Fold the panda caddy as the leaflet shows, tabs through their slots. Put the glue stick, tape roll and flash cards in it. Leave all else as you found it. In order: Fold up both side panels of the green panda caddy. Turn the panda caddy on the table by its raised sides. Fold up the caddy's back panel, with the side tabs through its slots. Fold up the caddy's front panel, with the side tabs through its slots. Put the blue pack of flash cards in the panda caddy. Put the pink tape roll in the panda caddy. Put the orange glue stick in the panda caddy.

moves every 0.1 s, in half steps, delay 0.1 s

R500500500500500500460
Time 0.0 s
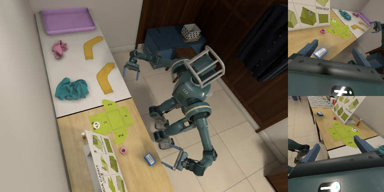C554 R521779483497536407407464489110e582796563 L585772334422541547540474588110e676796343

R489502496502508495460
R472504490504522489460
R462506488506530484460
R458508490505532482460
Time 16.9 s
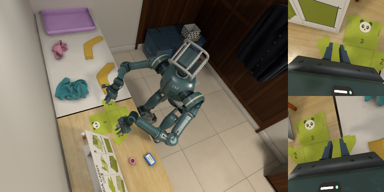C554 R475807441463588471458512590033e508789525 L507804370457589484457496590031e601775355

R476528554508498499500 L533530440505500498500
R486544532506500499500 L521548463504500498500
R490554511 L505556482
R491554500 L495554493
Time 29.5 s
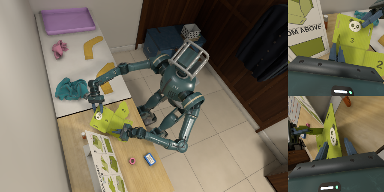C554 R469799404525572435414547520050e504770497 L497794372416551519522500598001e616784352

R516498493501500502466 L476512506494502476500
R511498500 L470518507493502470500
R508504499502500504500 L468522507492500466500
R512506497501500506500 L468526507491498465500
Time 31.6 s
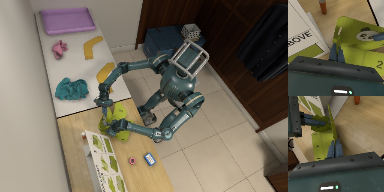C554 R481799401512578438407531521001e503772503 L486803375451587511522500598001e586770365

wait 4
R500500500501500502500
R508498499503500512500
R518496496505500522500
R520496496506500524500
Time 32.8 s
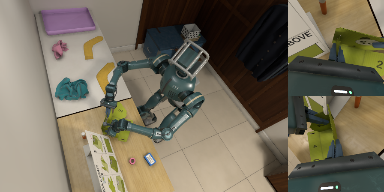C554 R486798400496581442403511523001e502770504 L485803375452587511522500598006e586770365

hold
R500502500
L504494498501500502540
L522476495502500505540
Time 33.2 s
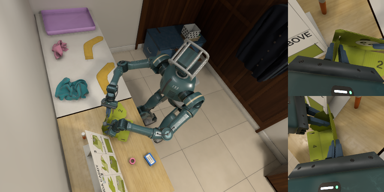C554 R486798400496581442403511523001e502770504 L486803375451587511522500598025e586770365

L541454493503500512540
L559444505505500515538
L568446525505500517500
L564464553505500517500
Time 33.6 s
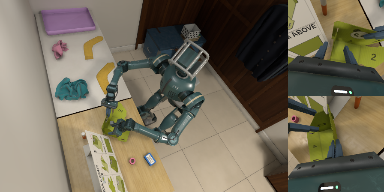C554 R486798400496581442403511523001e502770504 L497793376442581513522500598061e599771355

L557484575505500517500
L549496588503502516500
L547502593503502516500
L545506592503500512500
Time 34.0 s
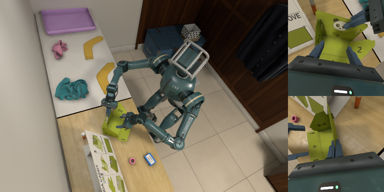C554 R486798400496581442403511523001e502770504 L508791393432572515522501598072e608776352

L545508592503500507500
L545510594
L539516590
L518536582
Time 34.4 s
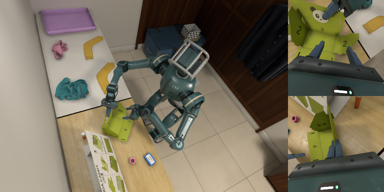C554 R486798400496581442403511523001e502770504 L517793412430569515522500598072e606781354

L495560568
L470574546
L456576524
L455570513
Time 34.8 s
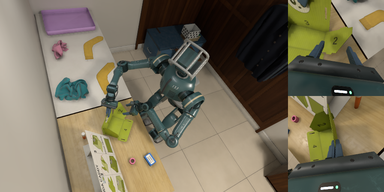C554 R486798400496581442403511523001e502770504 L511809423430570516522500598072e601789361

L463550505501500502460
L475514483501500502460
L483486462500500500460
L489470455500500500460
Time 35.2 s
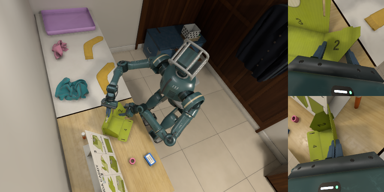C554 R486798400496581442403511523001e502770504 L507812420430569516522500598049e600790363

L491472465500500500467
L492476471
L492482473
L495488478
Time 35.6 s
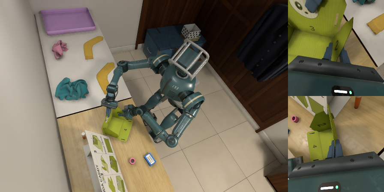C554 R486798400496581442403511523001e502770504 L505807413430569516522500598016e601787360

L498492486
hold
L499500498
hold
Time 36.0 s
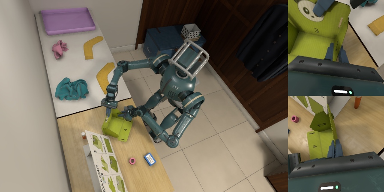C554 R486798400496581442403511523001e502770504 L505805411430569516522500598016e602786359

L500500500500500500484
L500500500
hold
hold
hold
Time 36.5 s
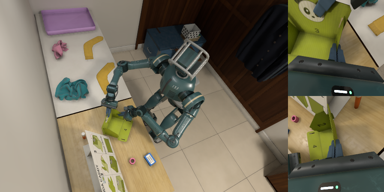C554 R486798400496581442403511523001e502770504 L505805411430569516522500598001e602786359

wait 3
L499502503
hold
hold
R507502497502500510500
R515500495504500518500
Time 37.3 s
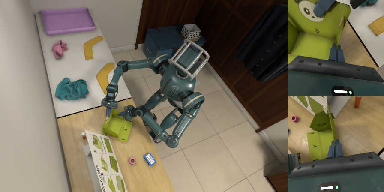C554 R487798400492582443403507523001e502770504 L505805411429569515522501598001e602786359

R517502495504500520500
R515502495503500516500
R514502496502498514500
R511504495503498512500
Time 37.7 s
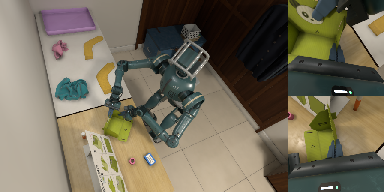C554 R489797400484582445403496523001e502768504 L505805411429568515522501598001e602786359

R507504497502500504500
R501506497499500498500
R499506498499500498500
hold
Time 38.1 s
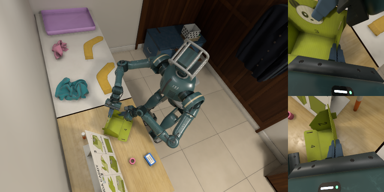C554 R489797400485582445403498523001e502768503 L505805411429569515522501598001e602786359

hold
L498502501502502499515
hold
hold
L500500500
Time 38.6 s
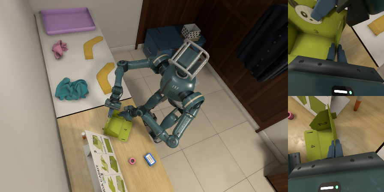C554 R489797399485582445403497523001e502768503 L505806412430569516523500597016e602786359

L504496498
L525476493499500498500e512480484
L551456482498500496500
L574460465498500495500
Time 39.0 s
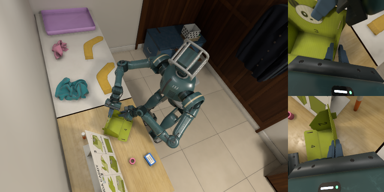C554 R489797399485582445403497523001e502768503 L510801410430570516523500597016e605782356

R500506500500500500500 L585482450499500494500
R497506499499500498500 L590502437499500494500
R494504501498500495500 L587520429499500494500
R490502502499500492500 L578538429499500494500
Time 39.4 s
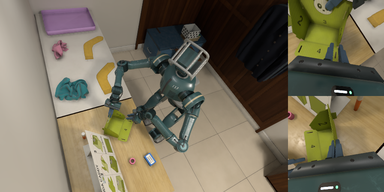C554 R489798400487582444403500522001e502769504 L528800398433573515522500597016e624779348

R487502501498500490500 L564552431499500494500
R490502502498500490500 L531570445499500494500
R492502501 L496582460499500494500
R494502501498500496500 L465566480
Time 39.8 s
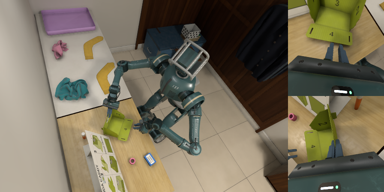C554 R487798400492582443403506522001e502769504 L536812387436576515523500597016e638780346

R497502499 L450532496
R504502498502500504500 L454492505e451500504
R507502497501500508500 L467468505
R512502497502500510500 L468462507
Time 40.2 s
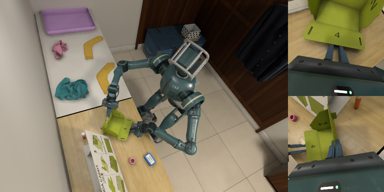C554 R487798400491582443403504522001e502769504 L527815386437576515523499597016e630781347

R512502497502500510500 L464468507
R512502497502500510500 L462476508
R510502498501500508500 L462482508498500501500
R507504497 L463488510
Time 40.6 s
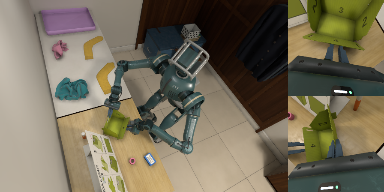C554 R488797400485582444403497523001e502768504 L519809388437576515523500597016e621781349

L464494507
L470498507
L478500505
L482500504500500500500
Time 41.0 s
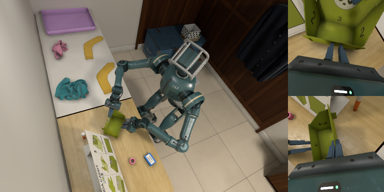C554 R488797400484582445403497523001e502768503 L514809389437577514522500597016e615781351

L482500504
L485500505
hold
hold
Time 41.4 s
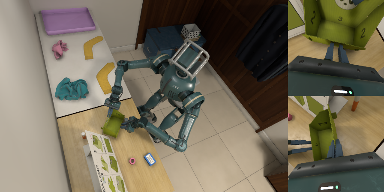C554 R487797400483582445403496525001e502768504 L512809389438577514522500597016e614781351

R513508494499494498515
hold
R511506495500496500500
hold
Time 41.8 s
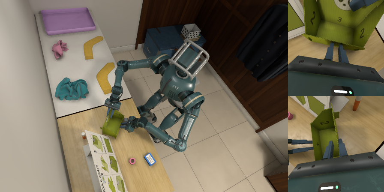C554 R488797400484582445403497523017e502768504 L512809389438577514523500597016e613781351

R508500499500498500523 L498500501
R511482510 L514496498
R510458528500500500524 L535490491500498500540
R509440542 L551476482500498500540
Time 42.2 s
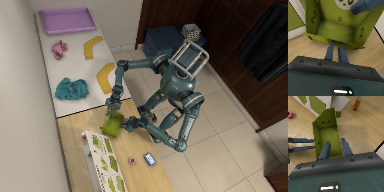C554 R490794402484582445403496523044e501767506 L515807389437577514522500598017e616780350

R509442551499502498500 L554464474502496499540
R500450561503512497500 L558468464501486493540
R495458574507522495500 L562478453503474488540
R490470581508530492500 L564488446503470486540
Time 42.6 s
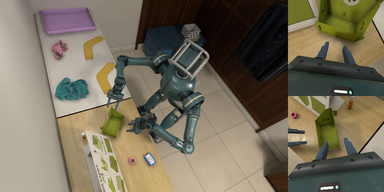C554 R490783415481583448405498531050e500762515 L527801381439579509512498599054e627776346

R486480583508532492500 L564494441504468483540
R483490575507528495500 L563498440504468483540
R484494564505520496500 L565502439503468486532
R492496536503512497500 L565504439503470486500
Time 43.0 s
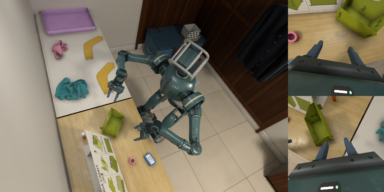C554 R487780431475586455413500549050e500760526 L541801369447585497488496599090e638772344

L563504440502470484500
R500502500502500499500 L562504438504468483500
L563502440503468486500
L564502441503468486500
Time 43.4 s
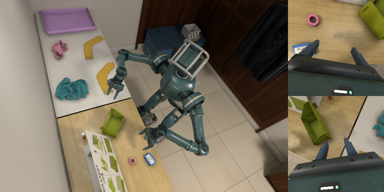C554 R487780433475587457414500550050e500759527 L556801354460591488462496593104e648768344

L564502441502468484500
L564502441502468484500
L564502441503470486500
L557502447502478490500
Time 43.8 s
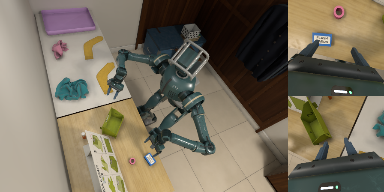C554 R487780433475587457414500550050e500759527 L568802343471594482444499583104e657764345

L545502458501488493500
L526500475
hold
L500500500500498500500
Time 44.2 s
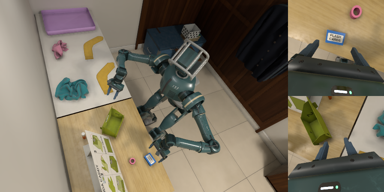C554 R487780433475587457414500550050e500759527 L574802338475595481440500580104e662762346

hold
L500500500500500500500
L500500500
L499504498
L492528492
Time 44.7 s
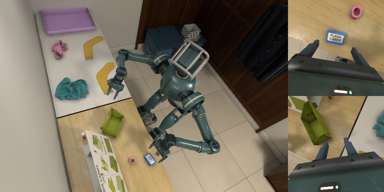C554 R487780433475587457414500550050e500759527 L574802338475595481439500580104e662762346

L486552484500498500500
L485566480e490510498
L485564485
L486552489
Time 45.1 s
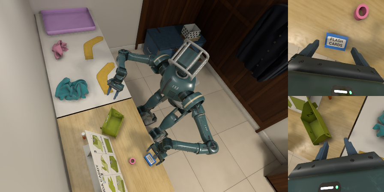C554 R487780433475587457414500550050e500759527 L571815334475595481439500579104e660764345

L490540493
L496522495
hold
hold
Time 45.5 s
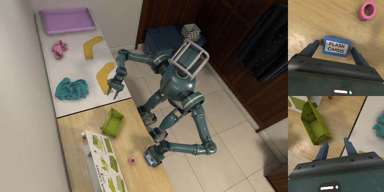C554 R487780433475587457414500550050e500759527 L570819333475595481439500579104e658766345

L500498500500500500472
hold
hold
hold
hold
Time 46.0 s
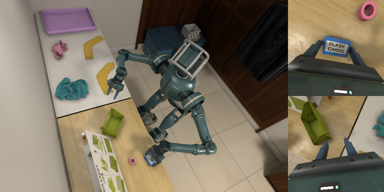C554 R487780433475587457414500550050e500759527 L570819333475595481439500579080e658766345

hold
L500494500
L497466503
L490432507500504500500
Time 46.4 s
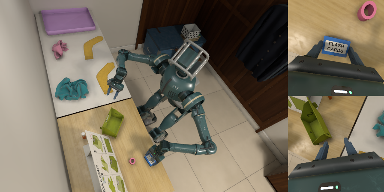C554 R487780433475587457414500550050e500759527 L570818333476595481439500579079e658766345

L475410518500516500500
L461408530500526500500
L443424545500528500500
L429442557500528500500
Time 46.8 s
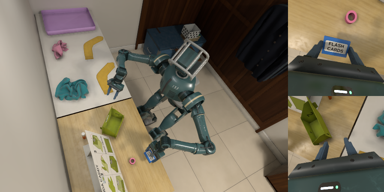C554 R487780433475587457414500550050e500759527 L564800338473595484449500586079e650764343

L420460566500530500500
L415470570501530502500
L415478570501530502500
L416480567500530500500
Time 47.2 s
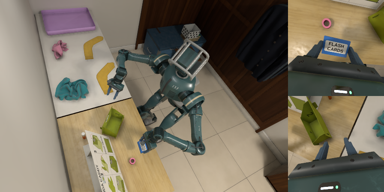C554 R487780433475587457414500550050e500759527 L545792354470595491472500596079e630766343

L415482570500528500500
L415484570501528502500
L413482571501530502500
L417480569501530502500
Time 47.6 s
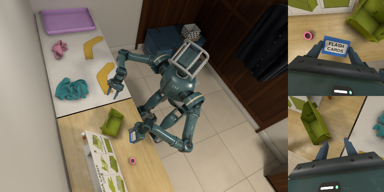C554 R487780433475587457414500550050e500759527 L529788367469595497490500599079e610765348

L417482569499528503500
L417482569499528503500
L419482568500528500500
L421482565500526500500
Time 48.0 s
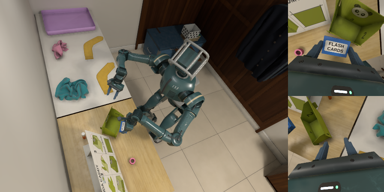C554 R487780433475587457414500550050e500759527 L511784381469595504511500599079e591761358

L433484556501518502500
L445488544499510503500
L469494524
hold
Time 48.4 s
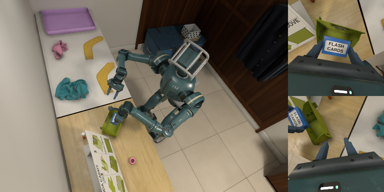C554 R487780433475587457414500550050e500759527 L498781393470595507523500597079e581757368

L500498500
hold
L500504500
L496528500
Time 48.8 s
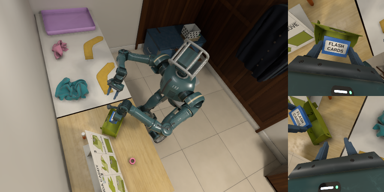C554 R487780433475587457414500550050e500759527 L498782393470595507523500597079e581757368

L492556501
L486580504
L485590505
L486594504
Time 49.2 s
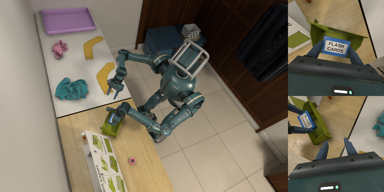C554 R487780433475587457414500550050e500759527 L495794393470595507523500597079e581764369

L488590503
L492578501
L496566502
L498552501
